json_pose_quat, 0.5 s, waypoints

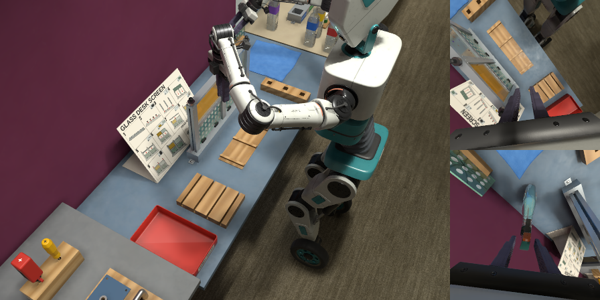R 711 -241 980, 49 45 -74, -68 73 0, 50. L 440 290 1120, 0 0 -100, -87 50 0, 26. Base. Camera -97 1227 2108, 32 -56 -77, -87 -49 -1
{"right": {"position": [0.711, -0.241, 0.980], "rotation": [0.335, -0.341, 0.869, 0.128], "gripper": 0.050}, "left": {"position": [0.440, 0.290, 1.120], "rotation": [0.001, -0.500, 0.866, 0.000], "gripper": 0.026}, "base": [0.000, 0.000, 0.000]}

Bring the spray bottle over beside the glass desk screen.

{"right": {"position": [0.711, -0.241, 0.981], "gripper": 0.000}, "left": {"position": [0.440, 0.290, 1.119]}}
